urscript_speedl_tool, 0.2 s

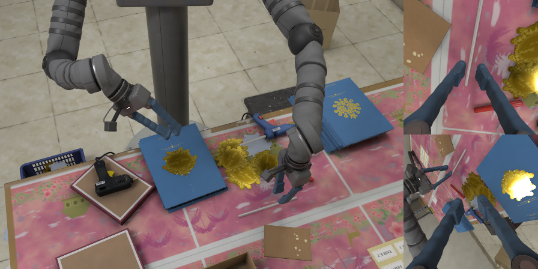R -70 881 709, 69 71 -12, -68 70 22, 26. L 246 1053 617, -7 100 -2, -34 0 94, 19. Camera 1109, 1 78 62, 100 -1 0

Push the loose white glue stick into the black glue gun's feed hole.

speedl(in_tool([0.099, 0.060, 0.024, -0.33, 0.30, 0.51]), a=5) # right
rq_move(202) # right
speedl(in_tool([0.000, 0.000, 0.000, 0.00, 0.00, 0.00]), a=5) # left
rq_move(216) # left
